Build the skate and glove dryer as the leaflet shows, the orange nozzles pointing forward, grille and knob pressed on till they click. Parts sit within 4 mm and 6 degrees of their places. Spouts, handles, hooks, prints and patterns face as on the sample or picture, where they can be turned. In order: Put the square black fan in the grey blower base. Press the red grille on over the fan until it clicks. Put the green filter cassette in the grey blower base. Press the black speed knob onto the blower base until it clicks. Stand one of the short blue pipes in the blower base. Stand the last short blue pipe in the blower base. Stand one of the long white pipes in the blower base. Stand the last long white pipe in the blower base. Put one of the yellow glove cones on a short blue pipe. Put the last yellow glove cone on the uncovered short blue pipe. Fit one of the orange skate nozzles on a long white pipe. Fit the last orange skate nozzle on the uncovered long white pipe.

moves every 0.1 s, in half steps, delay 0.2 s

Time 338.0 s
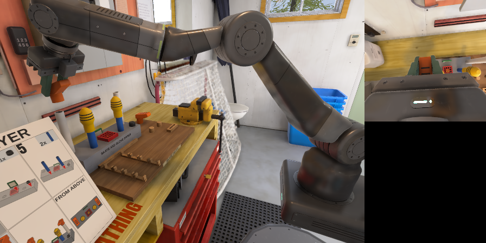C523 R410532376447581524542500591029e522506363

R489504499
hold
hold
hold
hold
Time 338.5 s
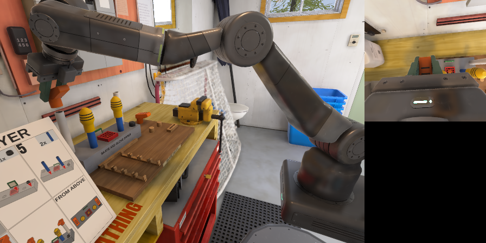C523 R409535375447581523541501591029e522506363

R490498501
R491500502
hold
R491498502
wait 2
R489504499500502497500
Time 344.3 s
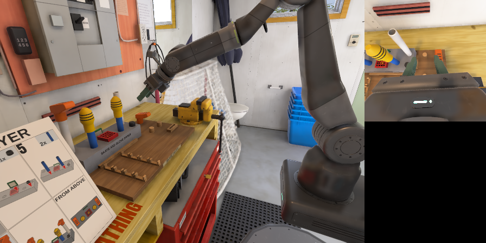C523 R459558442433569527538500593046e557477392

R482546540499506496500
R482528522
R487512509
R491506505
R494504505499500498500
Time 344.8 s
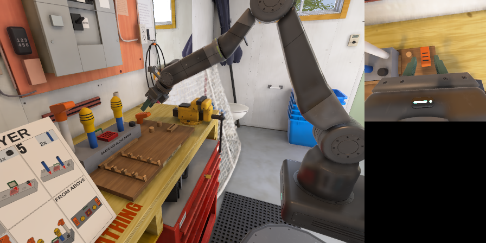C523 R457571453438573530543500590046e549483397

R494502502
hold
hold
hold
hold
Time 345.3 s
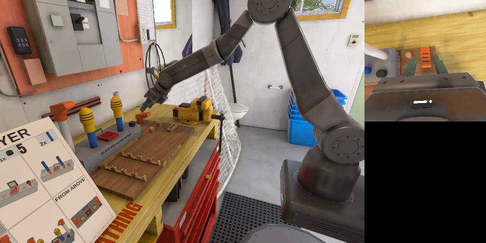C523 R456572453439573529543500590046e548484398

hold
R493500504
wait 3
R488510508501498502500
R477522513
R463538519503498503500
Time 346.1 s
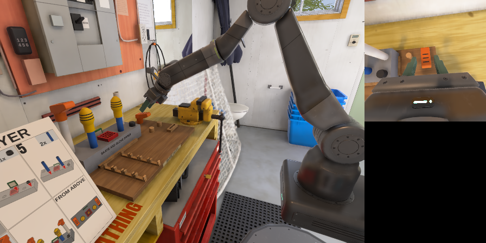C523 R456572453438573529543500590046e548484398

R456546523502498506500
R459542523
R468532518
R477520513
R482514510
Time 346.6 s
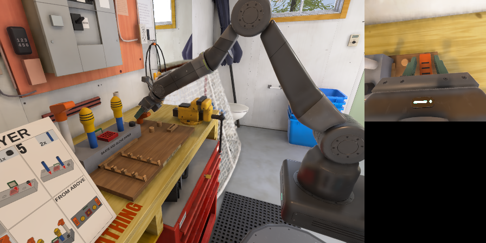C523 R447582458436571530542500591046e539492402

hold
hold
R495502504500500500460
R495502504500500500460
R495502504500500500460
hold
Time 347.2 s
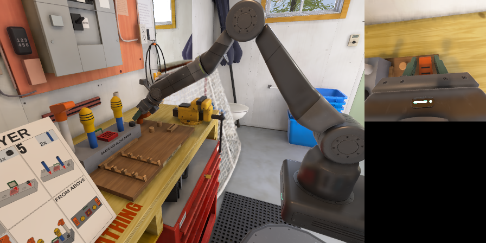C523 R445584458436571530542500591046e536495403

R497502505500500500460
hold
R495500504
R495486504
R497466503
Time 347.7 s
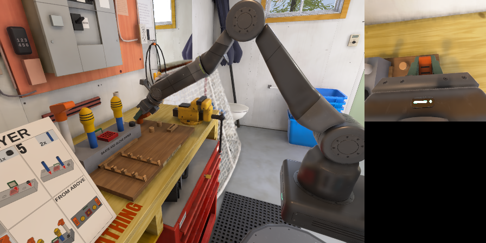C523 R445584459435570530542500591029e536495403

R497444500
R495428497500500500500
R490412482
R482404468497500497500
R477400456498500494500
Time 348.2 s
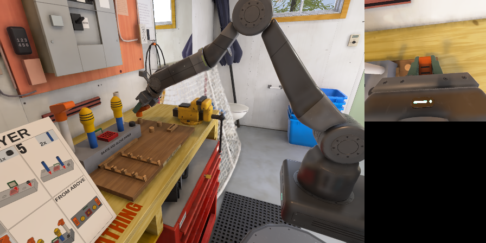C523 R445570457435570530542500591029e542488399

R475404450496500493500
R471406443
R468410443498500494500
R467414441498500494500
R467426441
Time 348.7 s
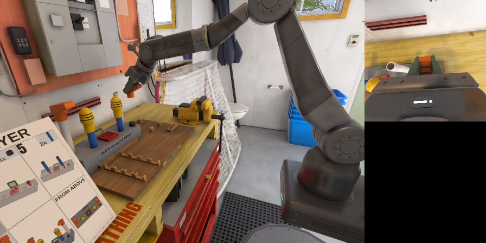C523 R440544443438574528542500591029e546483391

R472448450497498497500
R477470462499498496500
R480500475498498494500
R487520485498500494500
R492524494499500496500
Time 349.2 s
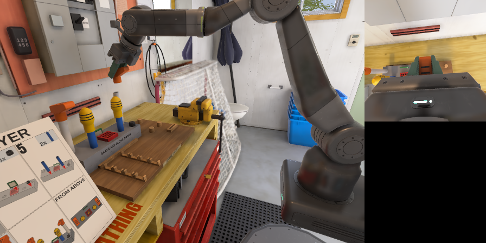C523 R434530430441576526541500591029e545484386

R495518497
R493512501
R494508502
R494504502
hold
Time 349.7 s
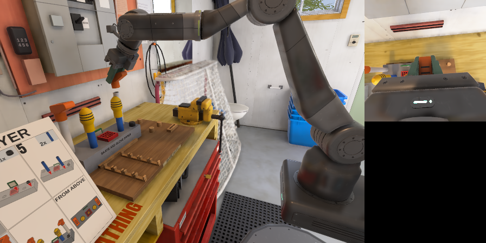C523 R433534428443578526541500591029e543485386

hold
hold
R491508502
R487516501501500502500
R489518499
R493514501
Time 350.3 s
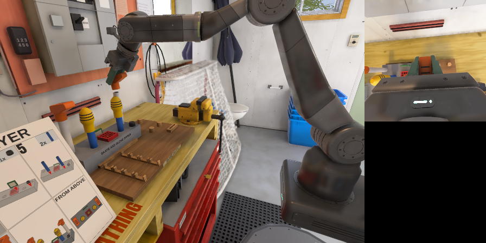C523 R433536428443578526541500591029e543485386

R498508501501500502500
R500506500501500504500
R498506501504500507500
R497508503505500509500
R494512502502500506500
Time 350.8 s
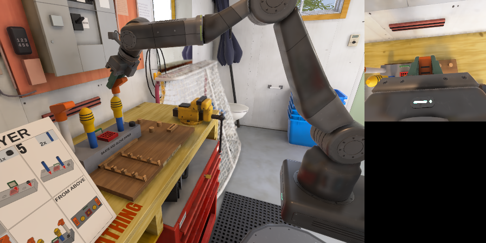C523 R433539427441576527541500591029e543485385

R494516502500500503500
R494518505
R495518504
R494516502
R494514502
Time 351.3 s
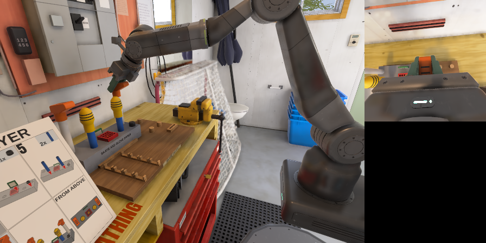C523 R433543427437573528541500591029e545484385

R493512504
R493516504
R493522504
R493526504
hold
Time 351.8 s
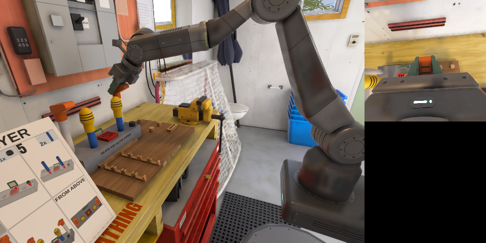C523 R433544427437572528541500591029e544484385

hold
R493516504
R493508504500500497513
R494506502500500497500
hold
hold
